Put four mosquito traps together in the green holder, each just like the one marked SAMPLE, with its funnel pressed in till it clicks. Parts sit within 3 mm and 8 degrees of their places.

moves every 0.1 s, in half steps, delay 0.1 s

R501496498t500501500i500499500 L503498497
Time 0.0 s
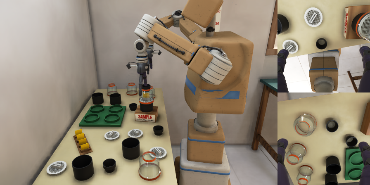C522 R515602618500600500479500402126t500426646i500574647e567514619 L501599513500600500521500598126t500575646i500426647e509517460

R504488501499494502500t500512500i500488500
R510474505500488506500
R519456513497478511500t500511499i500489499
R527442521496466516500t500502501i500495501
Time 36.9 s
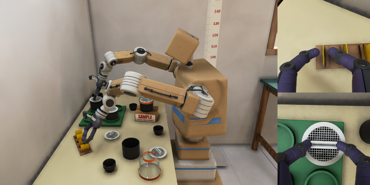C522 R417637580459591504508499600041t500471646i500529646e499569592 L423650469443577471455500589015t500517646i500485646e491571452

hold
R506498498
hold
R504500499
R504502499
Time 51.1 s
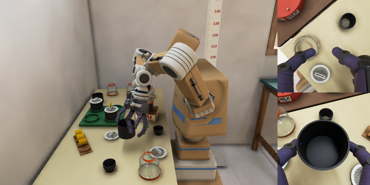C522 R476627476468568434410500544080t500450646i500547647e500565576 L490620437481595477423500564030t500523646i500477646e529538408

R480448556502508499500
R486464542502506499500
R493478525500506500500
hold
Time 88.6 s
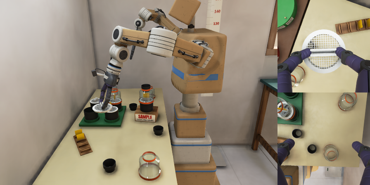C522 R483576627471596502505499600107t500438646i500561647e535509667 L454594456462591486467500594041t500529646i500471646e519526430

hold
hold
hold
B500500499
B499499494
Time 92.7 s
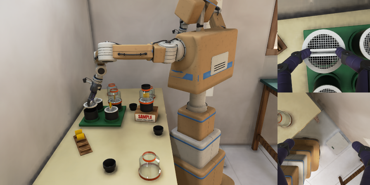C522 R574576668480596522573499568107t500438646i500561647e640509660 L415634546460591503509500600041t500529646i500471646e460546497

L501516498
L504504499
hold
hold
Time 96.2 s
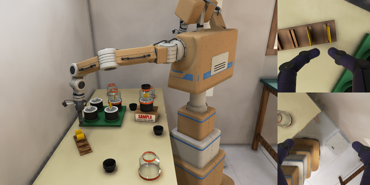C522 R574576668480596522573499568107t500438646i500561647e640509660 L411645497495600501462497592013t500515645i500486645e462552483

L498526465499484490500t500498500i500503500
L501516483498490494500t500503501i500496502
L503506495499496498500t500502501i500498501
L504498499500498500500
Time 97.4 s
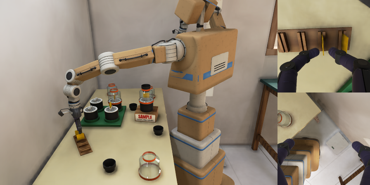C522 R574576668480596522573499568107t500438646i500561647e640509660 L410650492500600500454500589016t500517646i500484647e461557490

L506516498498502501500
L504526499
L504530501500500500500t500495500i500505500
L504520501
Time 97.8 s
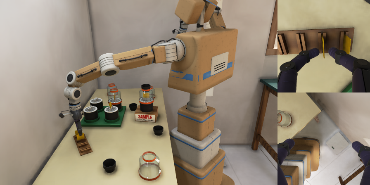C522 R574576668480596522573499568107t500438646i500561647e640509660 L410655492500600500455500589016t500517646i500484647e461561493

Lt500495500i500505500
Lt500495500i500505500
Lt500495500i500505500
L504492499t500495500i500505500
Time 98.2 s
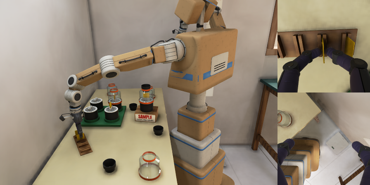C522 R574576668480596522573499568107t500438646i500561647e640509660 L410657492500600500455500589005t500511646i500490647e461562493

L504490499t500499500i500501500
L504486501t500495497i500508496
L505478503t500491495i500515492
L504462505500492500500t500487494i500519490
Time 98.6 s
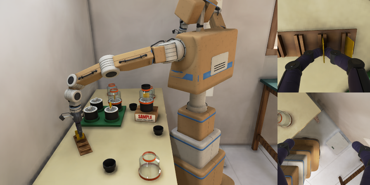C522 R574576668480596522573499568107t500438646i500561647e640509660 L410655492500600500454500589000t500508646i500493646e461560492

L505446515500480500500t500488494
L509436537500468500500
L510432562500460500500
L511436576500454500500
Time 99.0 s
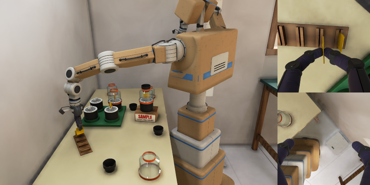C522 R574576668480596522573499568107t500438646i500561647e640509660 L410644498500600500439500579000t500506645i500493646e461552490

L514444586499454498500
L515452590499456498500e495476554
L513458590499458498500e495472566
L511462591500458500500e499478571
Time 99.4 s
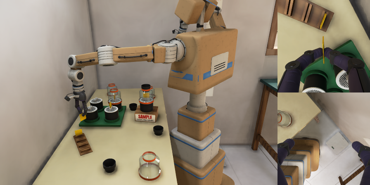C522 R574576668481596522573499568107t500438646i500561647e640509660 L412633517500600500416500555000t500506645i500493646e460546499

L511466593500456500500e502486581
L513474592499458498500e505490593
L513480590500460500500e512498595
L511490572500466500500e514506581
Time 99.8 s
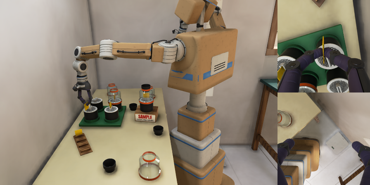C522 R574577668481596522573499568107t500438646i500561647e640510660 L413627537500600500403501526000t500506645i500493646e461544517

L510504547500472500500e515514564
L507510523501482502500e510522539
L506510505e505518515
L505506496500498500500e503510510
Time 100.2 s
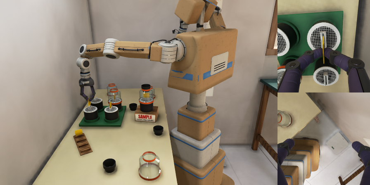C522 R574576668480596522573499568107t500438646i500561647e640509660 L414628547500600500400500508000t500506645i500493646e463547525

Le502502508
hold
hold
hold
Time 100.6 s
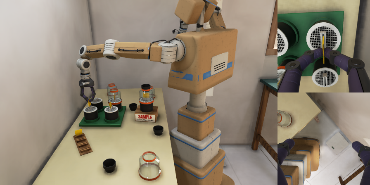C522 R574576668480596522573499568107t500438646i500561647e640509660 L414628547500600500400500508000t500506645i500493646e463546525

hold
L507498496
L506498494
hold
hold
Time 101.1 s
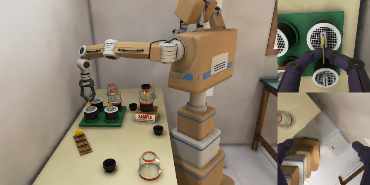C522 R574576668480596522573499568107t500438646i500561647e640509660 L414629546500600500400500508000t500506645i500493646e462546524

hold
L506500498
L506504498
L506508498
L506508498
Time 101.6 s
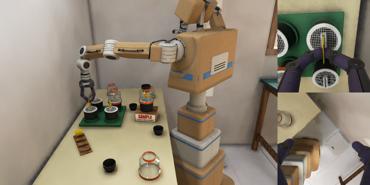C522 R574576668480596522573499568107t500438646i500561647e640509660 L414629546500600500400500508000t500506645i500493646e462547524

L506508498
L506508498
L506508498
L506508498
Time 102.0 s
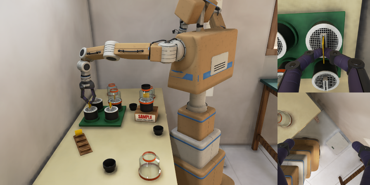C522 R574576668480596522573499568107t500438646i500561647e640509660 L414632546500600500400500508000t500506645i500493646e462549524

L506508498
L505506496
hold
hold
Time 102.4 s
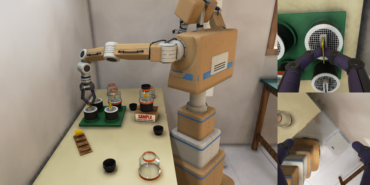C522 R574576668480596522573499568107t500438646i500561647e640509660 L414634546500600500400500508000t500506645i500493646e462550524

hold
Lt500494497i500510495
L506500498t500499500i500501500
L506498498t500502500i500498500
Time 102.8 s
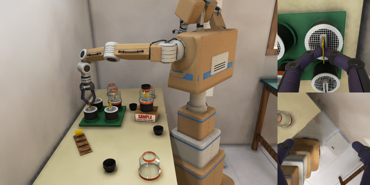C522 R574576668480596522573499568107t500438646i500561647e640509660 L414634546500600500400500508000t500507645i500493646e462550525

L505496496t500504500i500496500
L505490496t500508500i500493500
L506478498t500509500i500492500
L509460501502506501500t500506501i500494501
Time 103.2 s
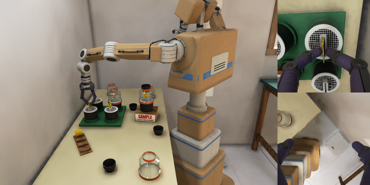C522 R574576668480596522573499568107t500438646i500561647e640509660 L414632546500600500400500508011t500514645i500487646e462548524

L516446505502514501500t500506501i500494501
L537440526505530503500t500516500i500484500e494448458
L560442546509546503500t500527500i500473500e498442451
L574452557509554503500t500535500i500464500
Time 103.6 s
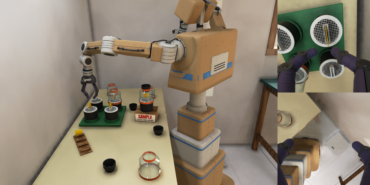C522 R574576668480596522573499568107t500438646i500561647e640509660 L421620552498600504404497529041t500530646i500472647e461537514

L577466562510556505500t500531500i500467500
L582474569511558507500
L582480569509558508500i500489499
L579484568509556508500
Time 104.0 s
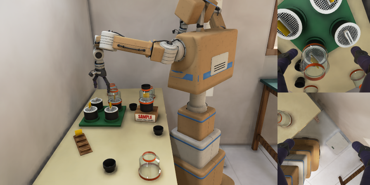C522 R574576668480596522573499568107t500438646i500561647e640510660 L437615567495599512425489566103t500560646i500441647e462533511

L582488569509558510500
L579492568510556512500
L581494567508558512500
L579496566507556515500
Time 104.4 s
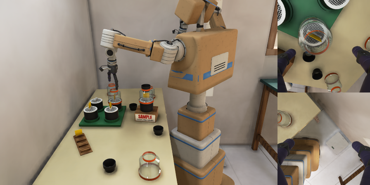C522 R574576668480596522573499568107t500438646i500561647e640510660 L454613583493598520462479590105t500561646i500440647e463531517

L577500567508554514500
L579502568507554517500
L579504568508556519500
L576506565508554519500
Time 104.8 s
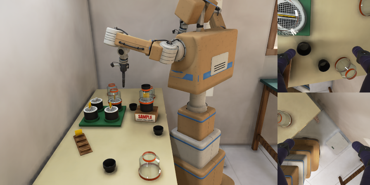C522 R575576668480596522573499568107t500438646i500561647e640510660 L471614598491595528505472596105t500561646i500440647e466531528

L579508566506554521500
L579510566506554521500
L576514565507554523500
L576518565505552524500
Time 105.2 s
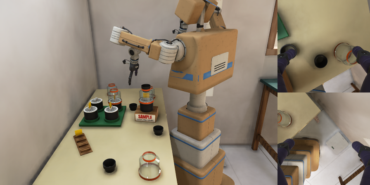C522 R575576668480596522573499568107t500438646i500561647e640509660 L488617614488592536547473584105t500561646i500440647e474532543

L576520565506552525500e556508573
L574526563506550525500
L573534561506550527500
L570544558504548528500
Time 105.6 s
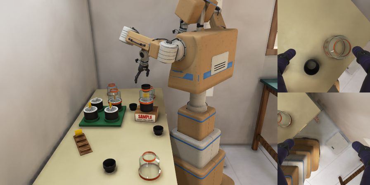C522 R575577668480596522573500568107t500438646i500561647e640509660 L504623629486589543579484559105t500561646i500440647e487534559

L562552554504546528500
L545554539504536522500
L527550521503526516500
L511536509503516510500e512538511
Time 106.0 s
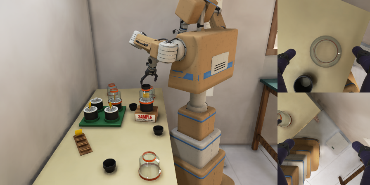C522 R575577668480596522573500568107t500438646i500561647e640509660 L514635638484586549594498534105t500561646i500440647e498543568

L502524501504508505500e499532502
L501512498e496520501
L499502496e498510499
L499496496500500500500
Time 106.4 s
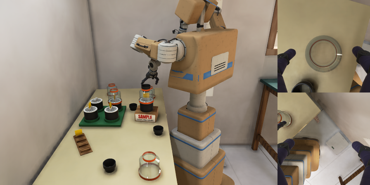C522 R575577668480596522573500568107t500438646i500561647e640509660 L515639639484585550595500530105t500561646i500440647e498547568

hold
L499500496
L496508495
L496518493
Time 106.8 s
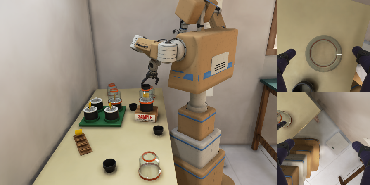C522 R575577668480596522573500568107t500438646i500561647e640509660 L514639639484585550595500530105t500561646i500440647e498548568

L496530493e495534497
L499540496e499548498
L501546498e506550500
L501544498t500491500i500506500e506546498
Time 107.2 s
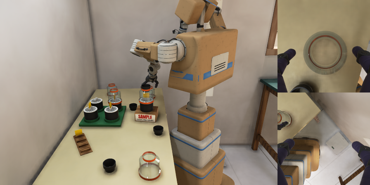C522 R575576668480596522573500568107t500438646i500561647e640509660 L514648638484585550595500530105t500561646i500440647e498556568

L501526496t500485500i500512500e501532496
L499508496t500487500
L499498496t500501500i500512500
Li500505500
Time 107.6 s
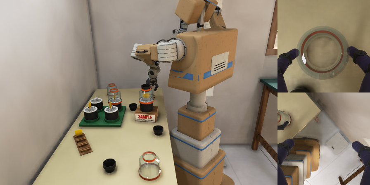C522 R575576668480596522573500568107t500438646i500561647e640509660 L514652638484585550595500530088t500551646i500447646e497560567

L501494498t500496501i500514501
L499492498t500484500i500520499
L501486498t500482500i500521499
L499476496t500478498i500525497
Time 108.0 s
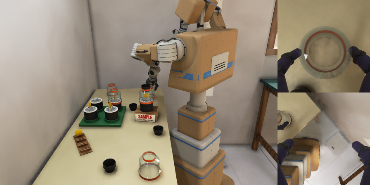C522 R575577668480596522573500568107t500438646i500561647e640509660 L514651638484585550595500530085t500553647i500451647e497559567

L496458495501498502500i500526497
L495438491501496502500
L485418484500494500500t500481499i500528497
L473402473500492500500t500482499
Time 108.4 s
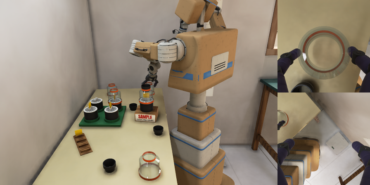C522 R575577668480596522573500568107t500438646i500561647e640509660 L512639637482585550594500533084t500551646i500450647e494550566

L461400462500488500500
L452410452498486501500
L441418445498484501500
L435432438498484499500
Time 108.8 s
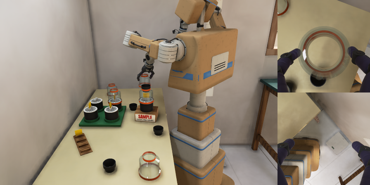C522 R575577668480596522573500568107t500438646i500561647e640509660 L502619627478585548591500541084t500551646i500450647e485536558

L429440432500482500500
L425448427500482500500
L423456425498480501500
L421466426498480501500
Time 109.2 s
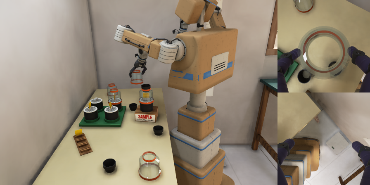C522 R575576668480596522573500568107t500438646i500561647e640509660 L487608612472585545585500553084t500551646i500450647e475528543

L418472423498480501500e462480424
L420476422498480499500
L420480422500480500500
L420486422498482501500
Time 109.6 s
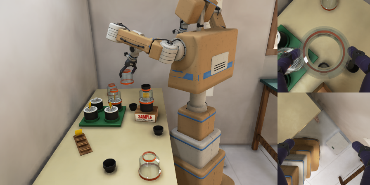C522 R575576668480596522573500568107t500438646i500561647e640509661 L469603596466585541576500565084t500551646i500450647e467526525

L420490422498482501500
L420492424500480500500
L418496423500480500500
L420500422498480501500e492518425
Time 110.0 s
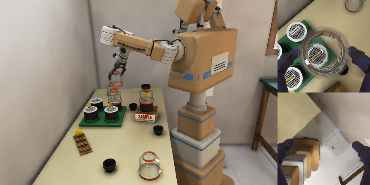C522 R574576668480596522573500568107t500438646i500561647e640509661 L451602579461585535566499575084t500551646i500450647e462529506

L420504422499480502500e497516428
L420506424501480502500e500520433
L421510426500482500500
L422516423500482500500
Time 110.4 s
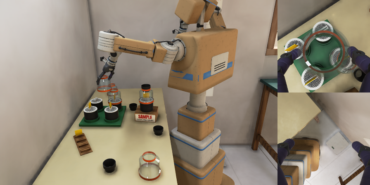C522 R574576668480596522573500568107t500438646i500561647e640509660 L433604562456585529555500584084t500551646i500450647e462534490

L425522427501482502500
L427532430499482502500
L441550443499484502500
L461566462501488502500
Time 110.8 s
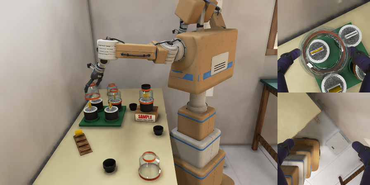C522 R574576668480596522573499568107t500438646i500561647e640509660 L417613547453585523544500590084t500551646i500450647e464540481

L481568479
L498558494501498502500
L504538501
L505520503
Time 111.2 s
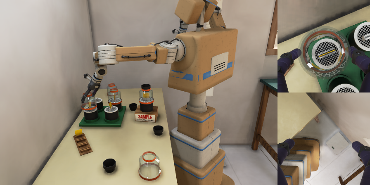C522 R574576668480596522573499568107t500438646i500561647e640509660 L414626544452585521541500591084t500551646i500450647e463545481

hold
L504498501
hold
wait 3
L501496502e497490511
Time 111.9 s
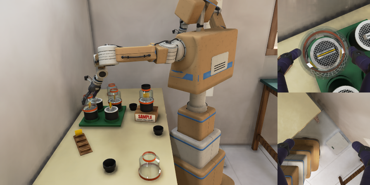C522 R574576668480596522573499568107t500438646i500561647e640509660 L414627545452585522541500591084t500551646i500450647e463546481

Le495492512
hold
hold
L502494499
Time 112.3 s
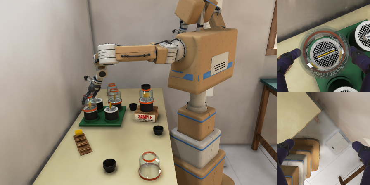C522 R574576668480596522573499568107t500438646i500561647e640509660 L414627545452585522541500591084t500551646i500450647e463545482

hold
L506496500
L509496503
L509500501
L506506500
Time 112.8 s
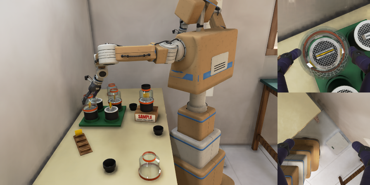C522 R574576668480596522573499568107t500438646i500561647e640509660 L415627545452585522541500591084t500551646i500450647e463545482

L504508499
L502508499
L502508499
L502506501
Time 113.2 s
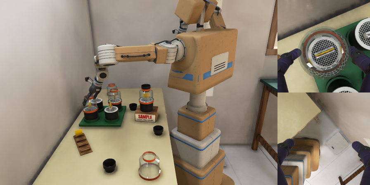C522 R574576668480596522573499568107t500438646i500561647e640509660 L415630545452585522541500591084t500551646i500450647e463546482

L502504499
L504504499
L504502499
hold
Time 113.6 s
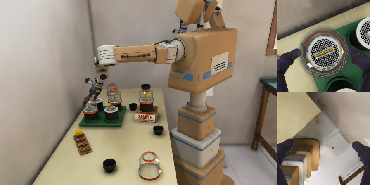C522 R574576668480596522573499568107t500438646i500561647e640509660 L415631545451585522541500591084t500551646i500450647e463546483

hold
Lt500489500i500516499
L502496499t500499500i500502500
Lt500502500i500498500
L502492499t500504500i500496500
L502486499t500509500i500491500
L502476501t500510500i500490500
